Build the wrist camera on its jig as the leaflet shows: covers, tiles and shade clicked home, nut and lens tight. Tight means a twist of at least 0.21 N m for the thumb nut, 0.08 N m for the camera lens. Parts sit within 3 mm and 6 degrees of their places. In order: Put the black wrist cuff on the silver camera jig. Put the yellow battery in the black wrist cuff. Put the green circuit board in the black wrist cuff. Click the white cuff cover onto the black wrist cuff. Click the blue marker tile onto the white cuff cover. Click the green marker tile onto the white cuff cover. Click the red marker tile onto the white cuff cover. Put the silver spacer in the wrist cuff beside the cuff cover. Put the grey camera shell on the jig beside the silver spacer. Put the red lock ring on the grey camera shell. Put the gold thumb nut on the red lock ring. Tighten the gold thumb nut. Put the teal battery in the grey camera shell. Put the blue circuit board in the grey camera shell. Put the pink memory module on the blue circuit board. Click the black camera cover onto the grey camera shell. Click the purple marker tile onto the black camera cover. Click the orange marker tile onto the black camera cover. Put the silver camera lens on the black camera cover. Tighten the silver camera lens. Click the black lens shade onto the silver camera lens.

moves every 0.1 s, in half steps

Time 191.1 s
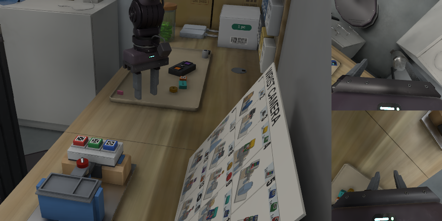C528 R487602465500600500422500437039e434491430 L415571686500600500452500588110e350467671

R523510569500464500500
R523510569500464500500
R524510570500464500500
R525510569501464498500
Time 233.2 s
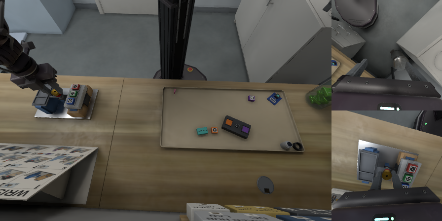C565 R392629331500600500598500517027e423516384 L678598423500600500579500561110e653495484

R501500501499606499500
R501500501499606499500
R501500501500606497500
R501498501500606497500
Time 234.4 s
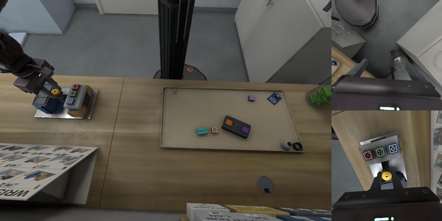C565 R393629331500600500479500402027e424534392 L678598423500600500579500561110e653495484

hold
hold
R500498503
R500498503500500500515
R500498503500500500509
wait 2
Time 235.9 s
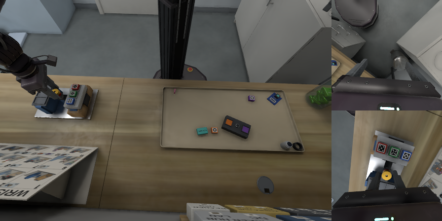C565 R393629331501600500542500409036e423529391 L677598423500600500579500561110e653495484

R501498501499396501500
R500498503499396501500
R500498503500398500500e501470484
R499500501500398500500
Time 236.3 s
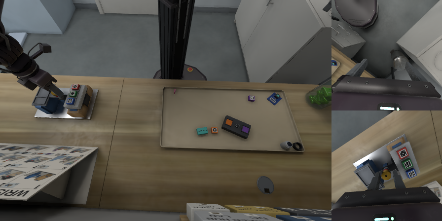C565 R393629331500600500594500465036e423522388 L678598423500600500579500561110e653495484

R499500501499396499500
R501498501499396499500
R500498503500422500500
R500498503499462501500
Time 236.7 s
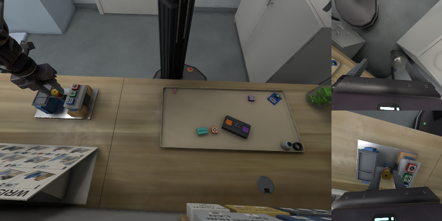C565 R393629331501600501596499529036e423515383 L678598423500600500579500561110e653495484

hold
hold
R500498503500502500465
hold
R500500500500500500500
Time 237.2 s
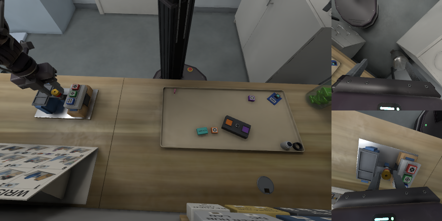C565 R393629331500600500595500530036e423515384 L677598423500600500579500561110e653495484

hold
hold
hold
R502498504500522500500e499512507
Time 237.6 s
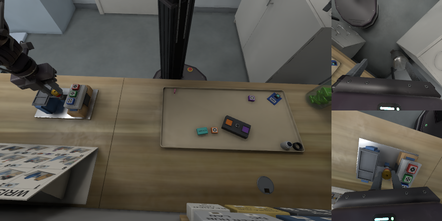C565 R392629331500600500595500531025e423515383 L677598423500600500579500561110e653495484

R500498503500562500500
R500500503500588500500
R502500504500598500500
R502498504501600499500
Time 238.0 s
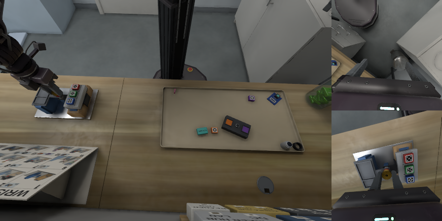C565 R392629331500600500597500474027e423520387 L677598423500600500579500561110e653495484

R501498501500598497500
R501498501499596499500
R501498501500598500500e502538516
R501498501500598500500
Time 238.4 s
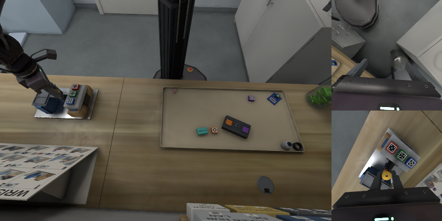C565 R392629331500600500555500416027e423527390 L677598423500600500579500561110e653495484

R501498501499598499500
R500498503499576499500
R500498500499538499500
hold
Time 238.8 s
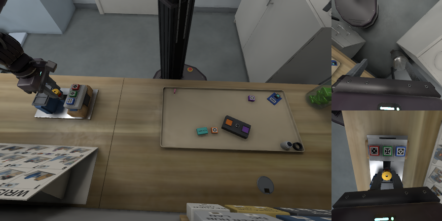C565 R393629331500600500506500400027e423532392 L677598423500600500579500561110e653495484

R501498501500502500500
hold
hold
R499498501500500500515
R499498501500500500509
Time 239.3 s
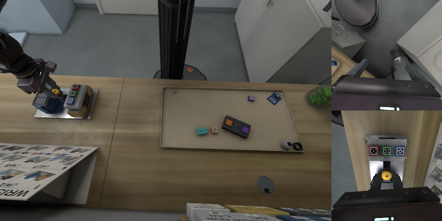C565 R393629331500600500505500400027e423532392 L678598423500600500579500561110e653495484

hold
hold
hold
hold
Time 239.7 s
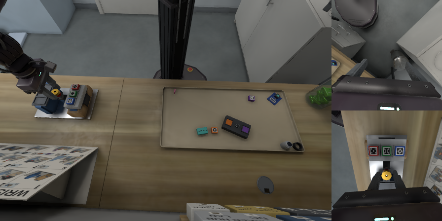C565 R392629331500600500505500400036e423532392 L677598423500600500579500561110e653495484

hold
hold
R501482501
R504466501e497478506
R516460498500500500505e499468510
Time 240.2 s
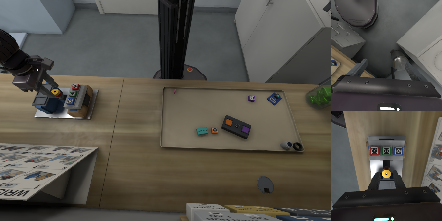C565 R393625331500600500505500400036e423530392 L677598423500600500579500561110e653495484

R532462495500498500500e499464510
R559476487500488500500e497464503
R580494483500478500500e497468497
R576504481500470500497
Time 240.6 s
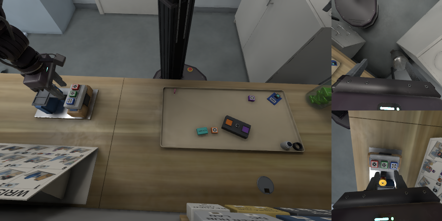C565 R407620328500600500516500401041e423522393 L678598423500600500579500561110e653495484

R561506486499464499500
R548506491500462497500
R544506492500462500500
R544506492500462500500
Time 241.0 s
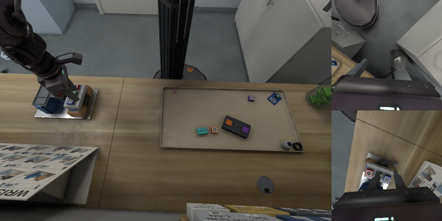C565 R418622325500600500544500410038e423521391 L677598423500600500579500561110e653495484

R544506492500464500500
R541506492500464500500
R541506492499462499500
R542504491499462499500e501502484
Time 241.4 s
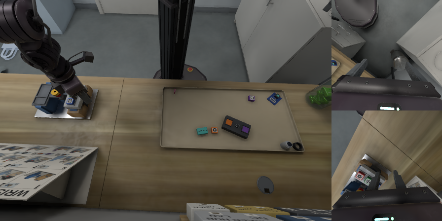C565 R427624323500600500567500426038e423520388 L678598423500600500579500561110e653495484

R541504492500464500500e501502482
R541506492500464500500e501498479
R542506491500462500500e501498479
R542504491500462500500
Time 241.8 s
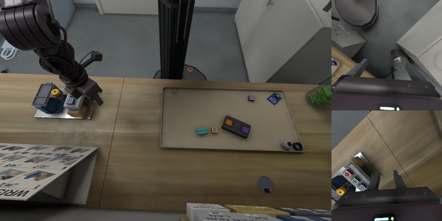C565 R435625321500600500584500445038e423520384 L678598423500600500579500561110e653495484

R542504491500464500500
R542504491500464500500
R541506492500462500500
R541506492499462499500
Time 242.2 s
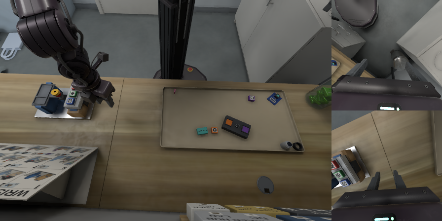C565 R446626318500600500597500474038e424519378 L678598423500600500579500561110e653495484

R542506491499464499500
R542504491500464500500
R542504491500462500500e506506470
R542506491500462500500e508508469
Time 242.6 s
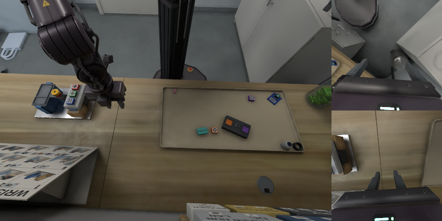C565 R455628316500600500600500503038e425519372 L678598423500600500579500561110e653495484

R542506491500464500500
R541504492500464500500
R541504492500462500500
R541506492500462500500
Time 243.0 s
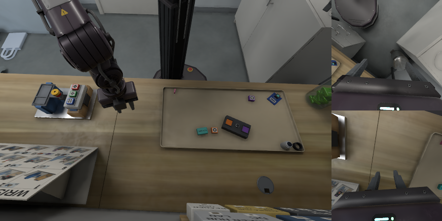C565 R465629313500600501595500531038e427520365 L678598423500600500579500561110e653495484

R542506491499464499500
R542504491499464499500
R541504492500464500500
R541506492500462500500
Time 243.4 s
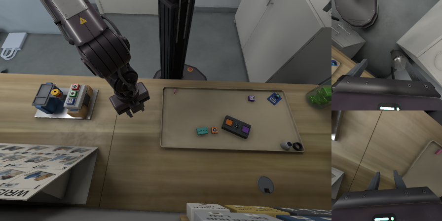C565 R474631311500600500583500556038e431521357 L678598423500600500579500561110e653495484

R542506491500462500500
R542504491500464500500
R541504492500464500500
R541506492499462499500
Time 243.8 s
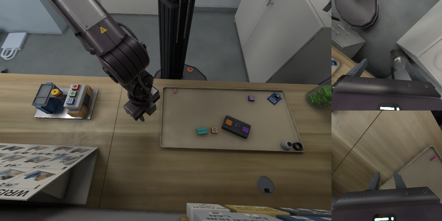C565 R483632309500600501563499577038e435522350 L678598423500600500579500561110e653495484

R541506492499462499500
R541504492499464501500
R542504491499464501500
R542506491500462500500
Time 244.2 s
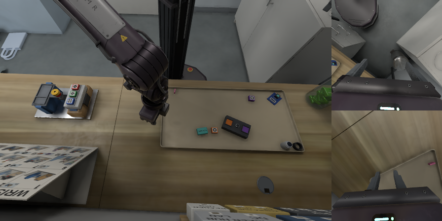C565 R493634307500600500539500592038e440524343 L678598423500600500579500561110e653495484

R542506491500462500500
R542504491500464500500
R541504492500464500500
R542506491499464499500
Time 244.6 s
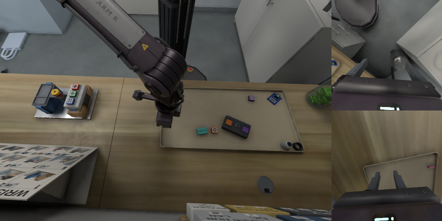C565 R502635304500600500512500599038e447526336 L678598423500600500579500561110e653495485

R548506488499464499500e543506464
R559508487500464500500e554506458
R568508484500468500500e561506456
R562508487500478500500e557508463
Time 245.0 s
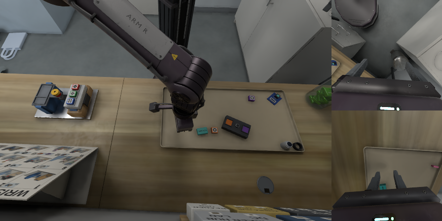C565 R516637301500600500486500599038e457528328 L678598423500600500579500561110e653495485

R551504488499490499500e548512474
R525504497500496500500
R506500500
R499498501
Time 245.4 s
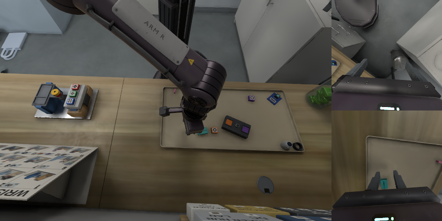C565 R521638300500600500483500599038e463529325 L678598423500600500579500561110e653495485

hold
hold
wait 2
R497500500
hold
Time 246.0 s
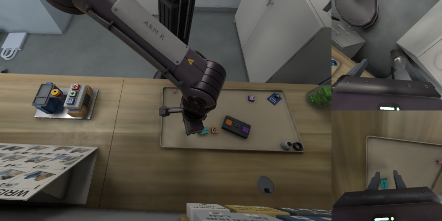C565 R520638300500600500483500599038e463529325 L678598423500600500579500561110e653495485

hold
hold
B503503500
B510513500
B519525500
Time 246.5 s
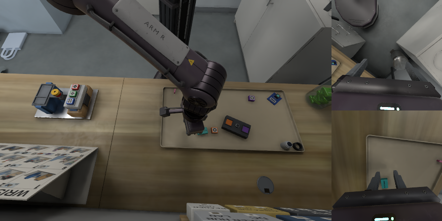C565 R522638299500600500483500599038e466529325 L679598423500600500579500561110e655495485

B524532500
R511496503 B523529500
B515519500
hold
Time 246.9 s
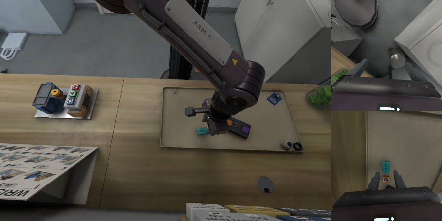C565 R540638299499600500483499599038e481529325 L698600423499600500579501561110e670495484

hold
hold
hold
hold
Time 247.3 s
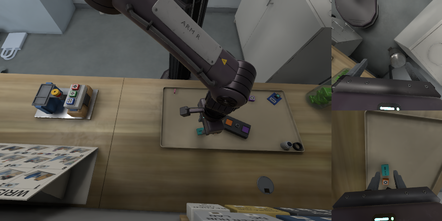C565 R536638300500600500484500599038e480529325 L693597422500600500579500561110e670495485

hold
hold
hold
hold
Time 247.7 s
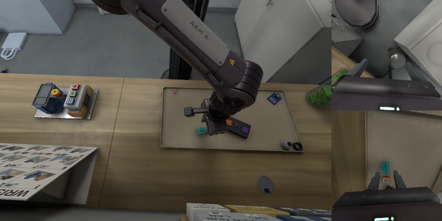C565 R538638300500600500483500599038e480529325 L695599423500600500579500561110e670495485

hold
R499518499
R498534496
R496542499
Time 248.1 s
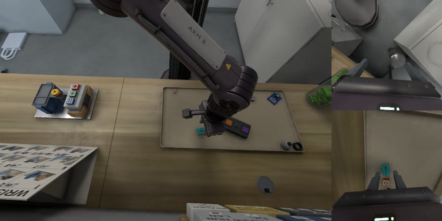C565 R537642299500600501483499599038e482530324 L695598423500600500579500561110e670495485

R497540500
R497532503
R499520501
R499508501
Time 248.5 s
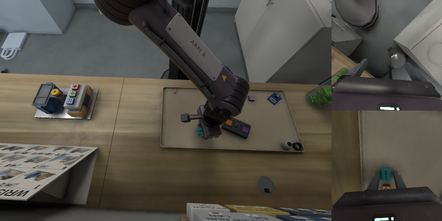C565 R537649299500600500483500599038e484533324 L695598423500600500579500561110e670495485

R499502501
hold
R499498501500500500462
hold
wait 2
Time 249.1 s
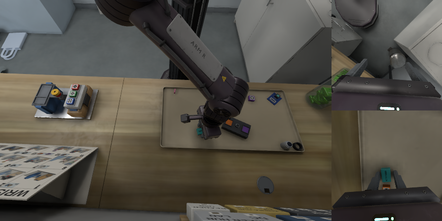C565 R537649299500600500483500599031e484533324 L695598423500600500579500561110e670495485

hold
hold
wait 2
R493478502
R483454503
